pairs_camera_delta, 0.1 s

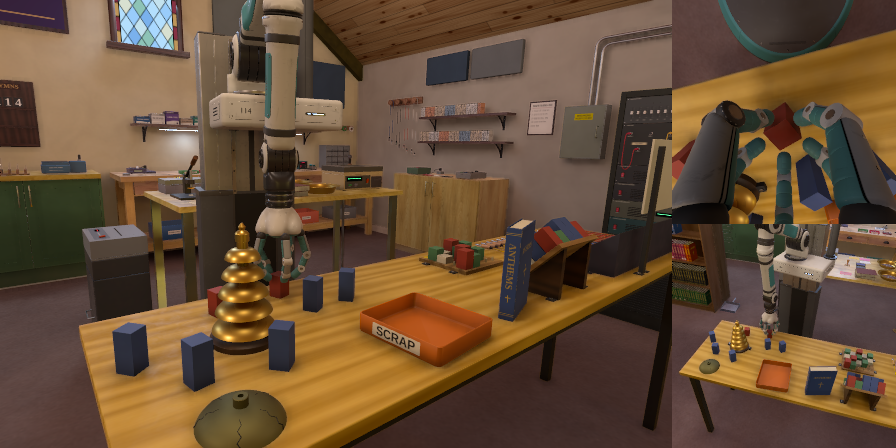R -125 108 910, -1 98 19, 85 11 -51, 47, tips 0 -31 146, 30 -10 146, 18 26 147, -18 25 147, -30 -9 146. Camera 1055, 2 -98 -19

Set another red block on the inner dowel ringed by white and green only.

position x=+0 y=+3 z=+2 grip=-9 thumb thumb_x=+0 thumb_y=+4 thumb_z=+0 index index_x=-4 index_y=+1 index_z=+0 middle middle_x=-3 middle_y=-5 middle_z=+0 ring ring_x=+3 ring_y=-4 ring_z=+0 little little_x=+4 little_y=+1 little_z=+0
